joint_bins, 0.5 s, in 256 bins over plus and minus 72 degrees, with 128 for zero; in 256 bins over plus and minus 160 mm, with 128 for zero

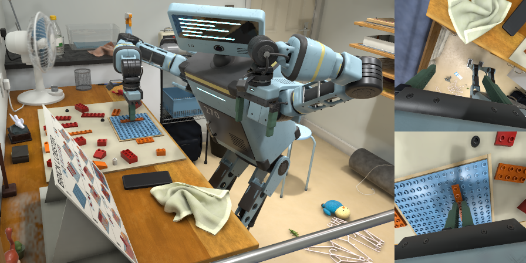R joints 146 58 -108 131 -76 85 -95, 384 -240 37, 0 0 -100, -25 -97 0, 9. L joints 37 121 22 116 131 -100 34, 332 385 228, 0 0 -100, 0 -100 0, 110. Torso joints 379. Base. Camera 1057 1035 645, -57 -71 -42, -79 61 5

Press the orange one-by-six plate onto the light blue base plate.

127 128 127 129 126 126 128 1 128 128 128 128 128 128 128 255 128 128 128 128
